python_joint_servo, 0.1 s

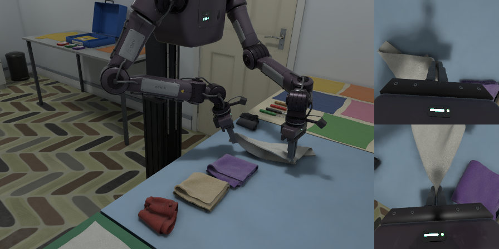R joints -17 32 -45 116 0 -58 19, 304 -53 841, 34 23 -91, 58 -82 1, 4. L joints 31 -4 -33 55 -50 -74 76, 521 -9 837, 7 -1 -100, -7 -100 0, 5. Torso joints 861. Base. Camera 784 -1006 1425, -54 72 -45, 80 61 2
right.servo_j([-0.302, 0.557, -0.780, 2.027, -0.005, -1.017, 0.333])
right.gripper.move(0.004)
left.servo_j([0.550, -0.064, -0.569, 0.955, -0.876, -1.299, 1.326])
left.gripper.move(0.005)
torso.move(0.861)
base.move(0.000, 0.000, 0.000)

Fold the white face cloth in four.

right.servo_j([-0.272, 0.577, -0.765, 2.085, -0.044, -1.085, 0.305])
right.gripper.move(0.006)
left.servo_j([0.488, -0.033, -0.494, 1.117, -0.891, -1.380, 1.421])
left.gripper.move(0.007)
